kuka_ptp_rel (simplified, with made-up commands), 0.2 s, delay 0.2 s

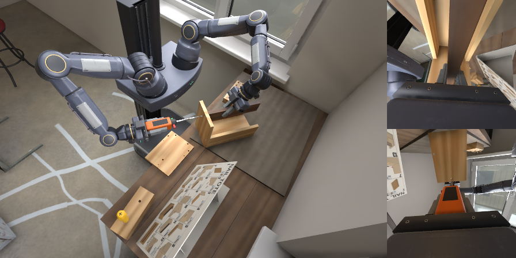R joints -66 -47 -123 118 30 70 38, 298 -320 200, 56 83 0, -83 56 0, 42. L joints 6 62 51 77 -28 69 102, 462 -77 187, -32 -47 -82, 83 -56 0, 18. Torso joints 590. Base. Camera 653 -681 970, -26 47 -84, 79 60 9

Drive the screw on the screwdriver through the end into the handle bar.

R: PTP_REL {A1 -0.42, A2 -0.15, A3 0.18, A4 0.46, A5 0.29, A6 -0.88, A7 -0.08}
R: GRIP(32.1)
L: GRIP(0.0)
